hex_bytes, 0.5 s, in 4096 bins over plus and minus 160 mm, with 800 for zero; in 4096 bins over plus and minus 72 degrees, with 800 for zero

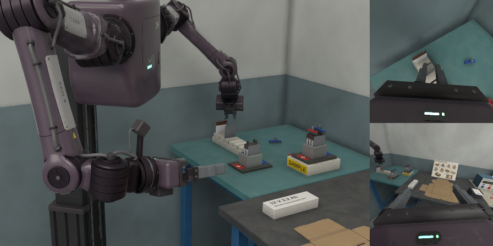R 30 381 941, 77 14 62, 63 -21 -75, 110. L 197 598 2045, 11 77 63, 99 -1 -17, 21. Base. Camera 732, 0 29 96, 100 -1 0

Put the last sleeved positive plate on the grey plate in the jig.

8037FD80480080080000098071CA40A60809538C58800800800
